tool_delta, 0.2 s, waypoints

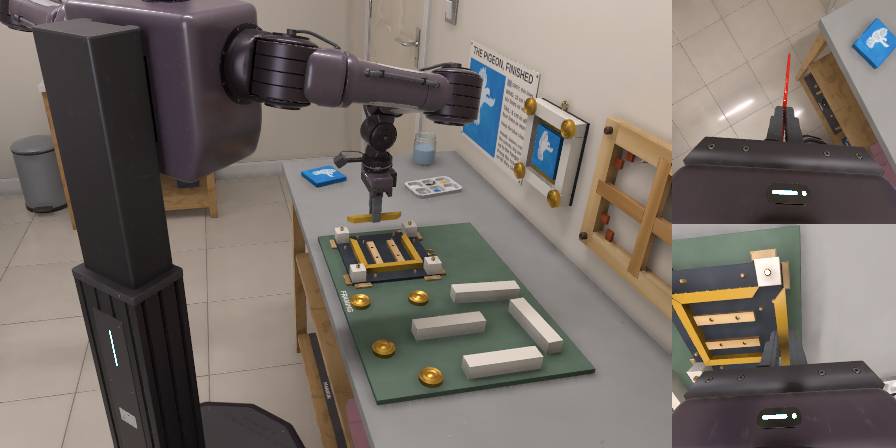R 99 650 1258, 0 100 0, -20 0 98, 13. L -366 528 1539, 16 91 39, 92 0 -39, 3. Base. Camera 725, 0 47 88, 100 -1 0

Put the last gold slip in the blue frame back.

R501494519500500499487 L500500500500500500497 B500500500
